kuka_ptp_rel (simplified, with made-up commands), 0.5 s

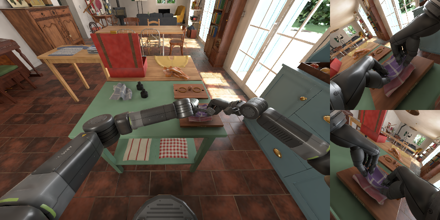R joints 49 60 -46 103 67 -44 18, 553 -249 69, 16 28 -95, 91 32 25, 0, tips 14 36 125, 20 51 126, 3 51 126, -13 47 122, -27 49 109. L joints 74 3 -80 83 27 -61 70, 552 -173 68, 16 -28 -95, -92 32 -25, 0, tips 16 -38 126, 23 -52 126, 4 -53 126, -13 -47 122, -27 -49 109. Torso joints 238. Base. Head 0 40. Camera 123 -3 528, 70 0 -71, 0 -100 0

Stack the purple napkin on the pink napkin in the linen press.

R: PTP_REL {A1 -0.62, A2 0.68, A3 0.16, A4 1.08, A5 -0.37, A6 0.24, A7 0.74}
R: GRIP(31.0)
R: SET_thumb({thumb_x -2.0, thumb_y -37.7, thumb_z 6.5})
R: SET_index({index_x 1.6, index_y 32.7, index_z 5.2})
R: SET_middle({middle_x -0.7, middle_y 28.8, middle_z 3.3})
R: SET_ring({ring_x -1.6, ring_y 29.6, ring_z 1.6})
R: SET_little({little_x -0.8, little_y 25.9, little_z 0.7})
L: PTP_REL {A1 -0.29, A2 0.18, A3 -0.06, A4 1.08, A5 -0.50, A6 -0.71, A7 0.54}
L: GRIP(31.0)
L: SET_thumb({thumb_x -2.2, thumb_y 40.7, thumb_z 7.9})
L: SET_index({index_x 1.0, index_y -32.2, index_z 5.0})
L: SET_middle({middle_x -0.5, middle_y -26.8, middle_z 2.7})
L: SET_ring({ring_x -0.6, ring_y -23.5, ring_z 1.1})
L: SET_little({little_x -1.0, little_y -26.5, little_z 0.7})
